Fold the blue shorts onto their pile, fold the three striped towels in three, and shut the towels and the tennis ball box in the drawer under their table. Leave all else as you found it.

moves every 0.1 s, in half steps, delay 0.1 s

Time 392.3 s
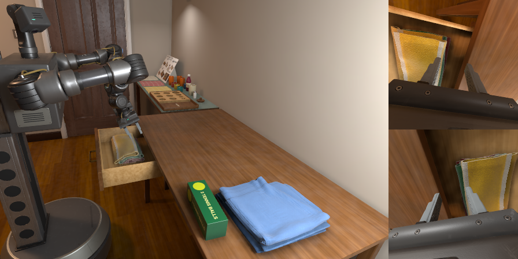C523 R426640540534593514414537464051e438540496 L407640585534593515586463535051e376543625

R501498496 L498498500
R513492484498500502500 L500496502
R529486468497502504504 L501492506500500502500
R547476449495502505500 L500488510497500504500
R555472436495502505508 L500484512497500504500
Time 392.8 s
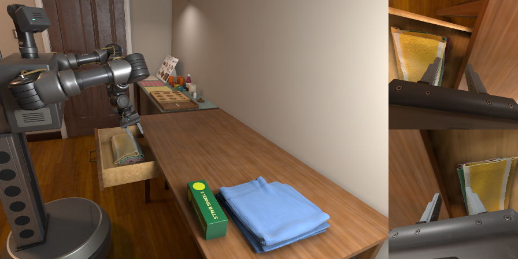C523 R430638535533594513414535464052e442538487 L407639585533593514586464536051e374542627

R560470431493502505500 L500482514499500504500
R560470429493502507504e526474405 L500484514499500504500
R561470427493502507500e520472404 L500484514497500504500
R558474428493504507503e515478407 L498484512497500504500
R558476428493504505500e511482411 L498484512497500504500
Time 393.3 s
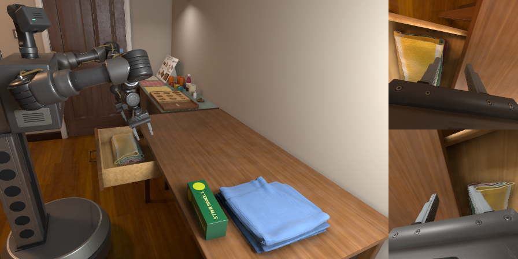C523 R445630516527596507411528464066e448531462 L407634589530595513587467536051e370538631

R559476426493502505504e506486412 L500486512497500504500
R557478426493502507500e501488417 L500486510499500504500
R557480424493502507503e498492423 L500486512499500504500
R557484424493502505500e495494428 L500486512497500504500
R555484424493504505504e493494434 L500488510497500504500
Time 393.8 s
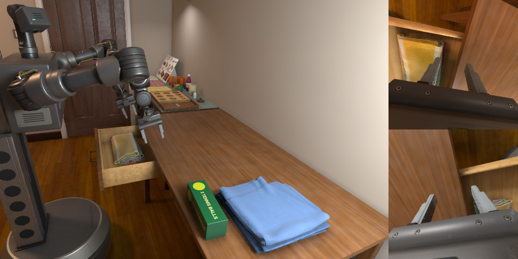C523 R460624496521598501409520464073e448528440 L407630592527596511588471537051e366536634

R553488425493504507500e492496438 L498490510499500504500
R555490424493502507503 L498488510499498504500
R555494422493502503500 L500488510
R553494422494502501504 L500488510
R553494424496502501500 L500490510
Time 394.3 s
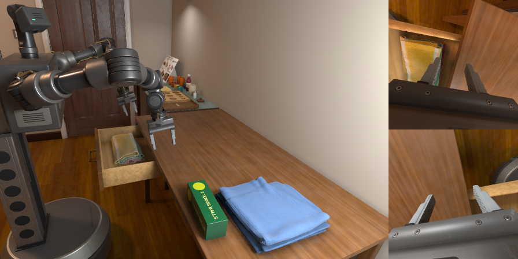C523 R473622477516599495407514465080e446529427 L407628595524597510589474538051e364534635

R553492424495502503503e490500462 L501490508
R554494420493502503500e491498470 L501490508
R554496420494502501503e492502472 L501490508
R554496420496502501500e494506477 L499490508
R554496420496502501504e495506481 L499490508
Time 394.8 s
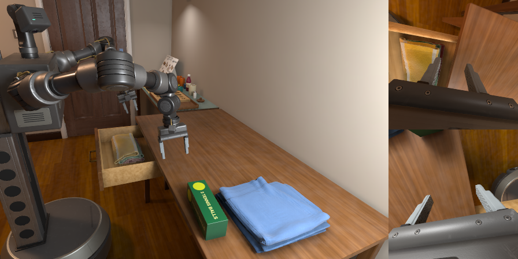C523 R488620453513599490406509466090e442530416 L407625597524597510589474538051e361532637

R552496417494502501500e498506488 L501490508
R550496419494502501503e499506492 L501490508
R548498419493502503500 L501492508
R548498419e506520499 L499492506
R548500417496502501500e508526501 L499492506
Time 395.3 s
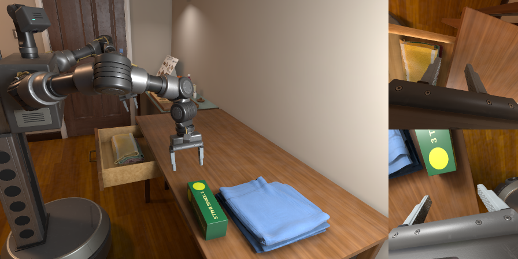C523 R500619433511598486406506467097e442532414 L407623599524597510589474538051e360531638

R544504416493504503500 L499492506
R544512418 L501494506
R541518422496502501503 L501494506
R533520434495502503500 L501496506
R524516453 L499496504
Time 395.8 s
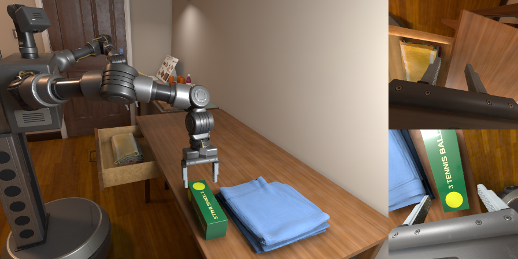C523 R512622409507598482405501470097e447542421 L407620601524597510589474538051e358530638

R512508478496500499500
R503502492
hold
R500498500500500500500
hold
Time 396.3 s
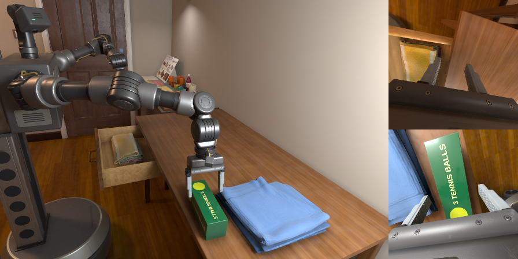C523 R514624404507598480405500470100e448545424 L407620601524597510589474538051e357529639

R500500500
L500500500
hold
hold
R501522496500500500496e504526503
R503544492500500500493e507544505
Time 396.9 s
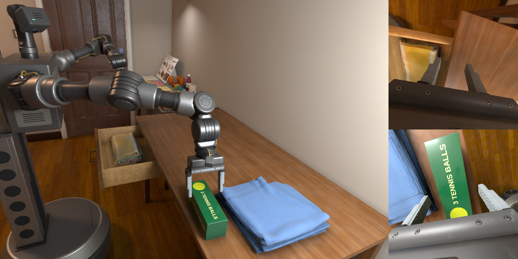C523 R514624404506598480405500470100e448545424 L407620601524597510589474538051e358530639

R504554487e507548509
R504552488500500500497e503542509
R504552490
R504548490
R503530494
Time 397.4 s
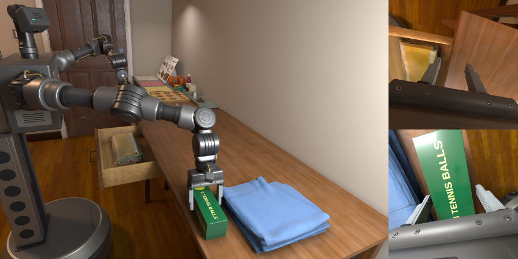C523 R515638401506598480405500470090e450559427 L407620601524597510589474538051e358530639

hold
hold
hold
hold
R500500500500500500497
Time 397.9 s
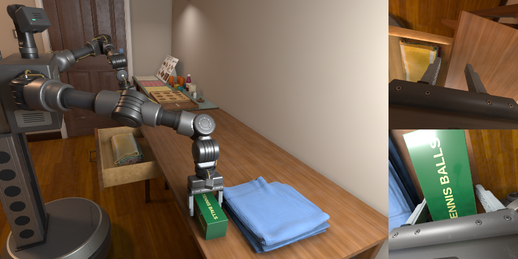C523 R515641401506598480405500470090e450560427 L407620601524597510589474538051e358530639

hold
R500498500500500500497
hold
R500500500500500500497
hold
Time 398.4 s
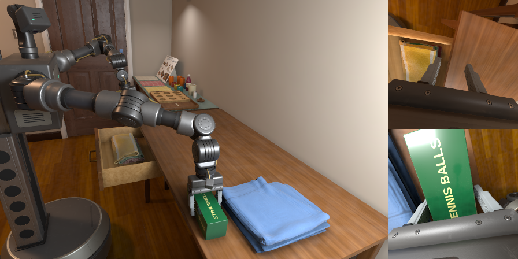C523 R515640401506598480405500470081e450560427 L407620601524597510589474538051e358530639

R500500500500500500497
hold
R498498500500500500497
hold
R500500500500500500497
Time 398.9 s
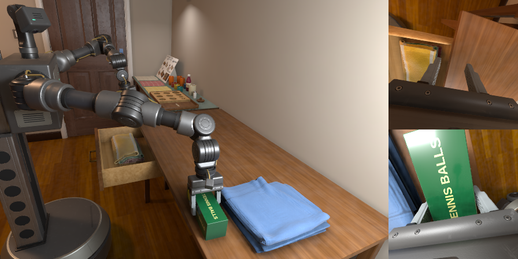C523 R515641401506598480405500470075e450560427 L407620601524597510589474538051e358530639

hold
R500500500500500500497
hold
R498500500500500500497
hold
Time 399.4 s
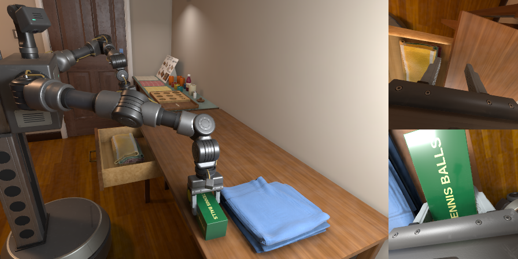C523 R515641401506598480405500470069e450560427 L407620601524597510589474538051e358530639

R500500500
hold
hold
hold
R498478502
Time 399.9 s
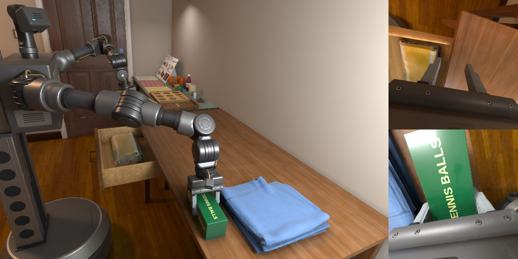C523 R515641401506598480405500470068e450560427 L407620601524597510589474538051e358530639

R495458505
R486448514500494500500
R475446526500486500500
R460452544500480500500
R448464560500476500500
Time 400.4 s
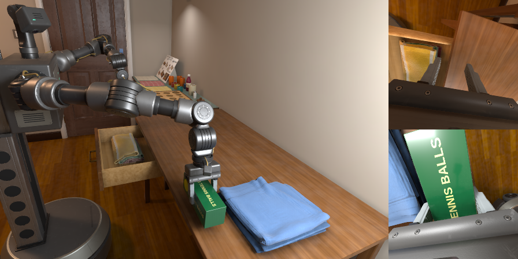C523 R510629407508598480408500461068e446546415 L407620601524597510589474538051e358530639

R443476566502474500500
R443488566502472500500e477476456
R445496564500472500500e481480469
R445500564500470502500
R445500562502470502500
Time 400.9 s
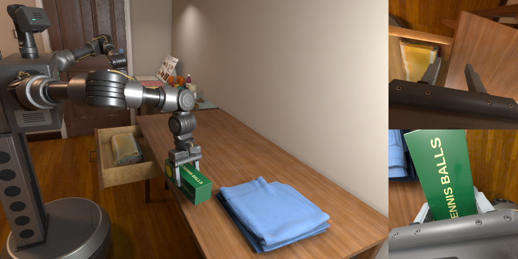C523 R498626422513598483419501441068e440540404 L407620601524597510589474538051e358530639

R445500562502470502500
R443500562502468502500
R441500561500468502500
R441500563500470500500
R443500564500470500500e504488513
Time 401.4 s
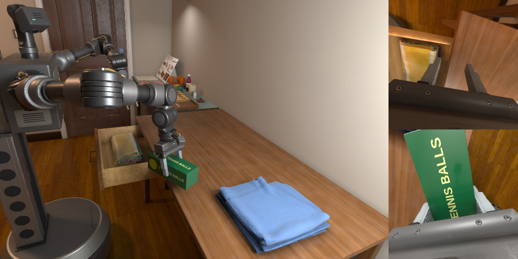C523 R482626441518598488441500419068e438539402 L407620601524597510589474538051e358530639

R443500564502468502500e507486521
R443498564500468502500
R443498564500470502500
R443500564502470500500
R443500564502470500500
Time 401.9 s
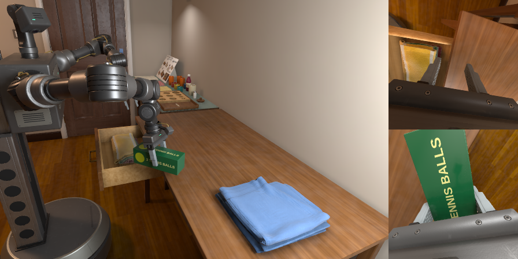C523 R467626458520598493466500406068e441536408 L407620601524597510589474538051e358530639

R441498561500470500500
R439498563500472502500e516484553
R439500563500474502500e515482559
R437502565500474500500
R434504566500472500500
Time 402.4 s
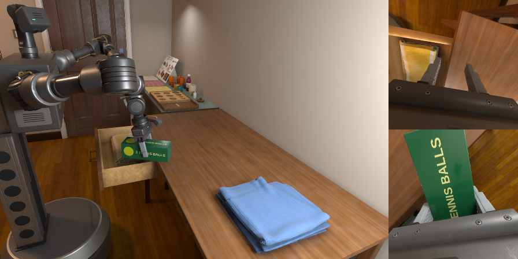C523 R451626475521598498492500400068e446533423 L407620601524597510589474538051e358530639

R437504565500474502500
R437506565502474502500
R439508563502474500500
R442508559500474500500e504496588
R444510556500474500500e500496585
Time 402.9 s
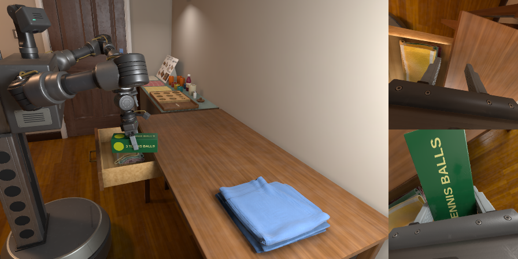C523 R435628493521598504517500401068e449532445 L407620601524597510589474538051e358529639

R449512552500474500500
R454520545500474502500
R461526538500478500500
R473534528500484500500
R483536519502490500500
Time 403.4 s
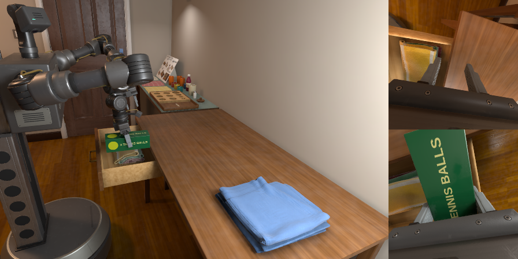C523 R425635504520598507537500407068e449537463 L407620601524597510589474538051e358529639

R490524509
hold
R500500498500500500500
hold
R500500500
